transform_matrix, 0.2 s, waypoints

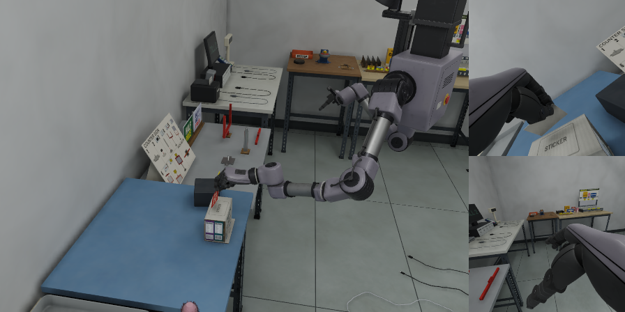R 519 -282 1099, 70 -10 -71, 10 -97 23, 96, tips 15 -12 123, 26 105 124, 5 106 125, -16 106 122, -40 102 103. L 487 601 996, 50 32 -80, -67 -44 -59, 0, tips 15 -43 124, 21 -52 126, 5 -51 125, -12 -43 55, -28 -40 50. Base. Camera -411 1641 1865, 55 -69 -47, -77 -64 3
right matrix: 0.711 0.098 0.696 0.519 0.228 -0.969 -0.096 -0.282 0.665 0.226 -0.711 1.099; gripper: 0.096; thumb: 0.015 -0.012 0.123; index: 0.026 0.105 0.124; middle: 0.005 0.106 0.125; ring: -0.016 0.106 0.122; little: -0.040 0.102 0.103
left matrix: 0.544 -0.674 0.500 0.487 -0.839 -0.438 0.322 0.601 0.002 -0.595 -0.804 0.996; gripper: 0.000; thumb: 0.015 -0.043 0.124; index: 0.021 -0.052 0.126; middle: 0.005 -0.051 0.125; ring: -0.012 -0.043 0.055; little: -0.028 -0.040 0.050
base: 0.000 0.000 0.000

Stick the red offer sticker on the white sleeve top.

right matrix: 0.711 0.097 0.696 0.520 0.228 -0.969 -0.098 -0.283 0.665 0.228 -0.711 1.100
left matrix: 0.544 -0.679 0.493 0.482 -0.839 -0.438 0.322 0.607 -0.003 -0.588 -0.809 0.996; thumb: 0.021 -0.077 0.104; index: 0.019 -0.027 0.113; middle: 0.005 -0.035 0.115
